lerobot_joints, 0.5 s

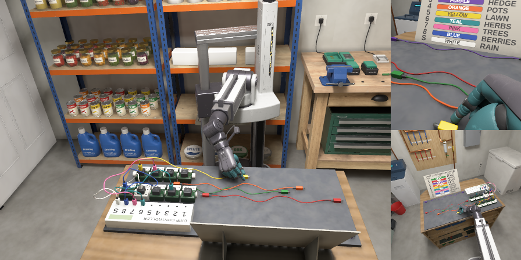R joints 24 91 38 41 -60 -10, 659 -111 27, 13 56 -82, 98 -22 0, 6, tips 15 30 122, 15 66 123, 6 36 87, -8 31 78, -18 32 70. Torso joints 555. Base. Camera 1678 -334 925, -84 4 -54, 9 99 -7
{"j1.pos": 24.0, "j2.pos": 90.7, "j3.pos": 37.9, "j4.pos": 40.6, "j5.pos": -60.4, "j6.pos": -10.1, "grip.pos": 7, "thumb_x.pos": 15.5, "thumb_y.pos": 29.7, "thumb_z.pos": 122.0, "index_x.pos": 15.3, "index_y.pos": 65.5, "index_z.pos": 122.7, "middle_x.pos": 6.3, "middle_y.pos": 36.5, "middle_z.pos": 86.6, "ring_x.pos": -8.3, "ring_y.pos": 31.2, "ring_z.pos": 78.4, "little_x.pos": -17.9, "little_y.pos": 32.1, "little_z.pos": 70.2, "t1.pos": 555.3, "forward.pos": 0.0, "left.pos": 0.0, "turn_left.pos": 0.0}

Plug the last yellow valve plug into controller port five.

{"j1.pos": 23.9, "j2.pos": 90.6, "j3.pos": 37.6, "j4.pos": 40.6, "j5.pos": -60.3, "j6.pos": -10.1, "grip.pos": 0, "thumb_x.pos": 14.8, "thumb_y.pos": 34.9, "thumb_z.pos": 121.9, "index_x.pos": 15.7, "index_y.pos": 64.3, "index_z.pos": 123.0, "middle_x.pos": 6.6, "middle_y.pos": 36.0, "middle_z.pos": 86.6, "ring_x.pos": -8.3, "ring_y.pos": 31.2, "ring_z.pos": 78.3, "little_x.pos": -18.2, "little_y.pos": 32.7, "little_z.pos": 69.7, "t1.pos": 555.3, "forward.pos": 0.0, "left.pos": 0.1, "turn_left.pos": 0.0}
